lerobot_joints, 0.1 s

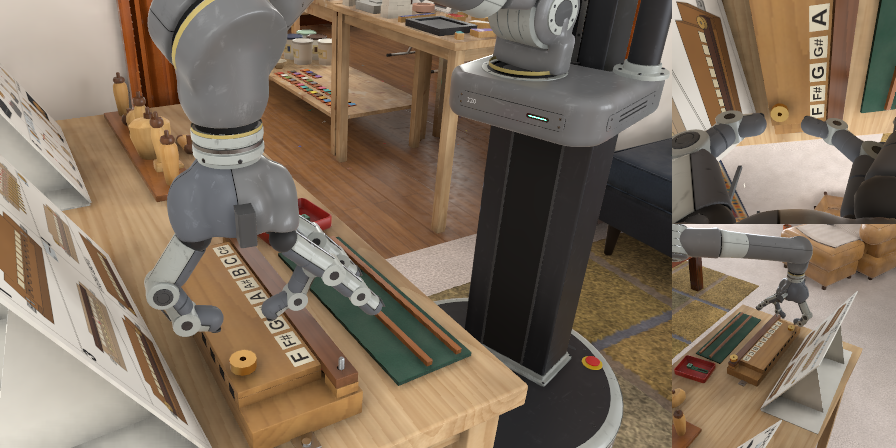R joints 12 69 59 51 -84 98 -154, 803 122 102, -1 0 -100, -90 44 1, 38, tips 0 -32 158, 30 124 157, 0 29 160, -30 125 157. Torso joints 719. Camera 1088 528 476, -63 -62 -48, -71 71 1
{"j1.pos": 12.4, "j2.pos": 69.1, "j3.pos": 59.4, "j4.pos": 50.9, "j5.pos": -84.4, "j6.pos": 97.6, "j7.pos": -153.7, "grip.pos": 25, "thumb_x.pos": 0.0, "thumb_y.pos": -31.6, "thumb_z.pos": 157.7, "index_x.pos": 30.3, "index_y.pos": 123.9, "index_z.pos": 157.1, "middle_x.pos": 0.0, "middle_y.pos": 29.3, "middle_z.pos": 160.3, "ring_x.pos": -30.3, "ring_y.pos": 124.6, "ring_z.pos": 156.9, "t1.pos": 718.5}

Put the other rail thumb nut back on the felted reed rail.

{"j1.pos": 10.7, "j2.pos": 70.4, "j3.pos": 58.8, "j4.pos": 48.7, "j5.pos": -84.5, "j6.pos": 96.8, "j7.pos": -153.6, "grip.pos": 25, "thumb_x.pos": 0.0, "thumb_y.pos": -31.4, "thumb_z.pos": 157.8, "index_x.pos": 30.3, "index_y.pos": 124.4, "index_z.pos": 156.6, "middle_x.pos": 0.0, "middle_y.pos": 29.3, "middle_z.pos": 160.2, "ring_x.pos": -30.3, "ring_y.pos": 124.9, "ring_z.pos": 157.0, "t1.pos": 718.6}
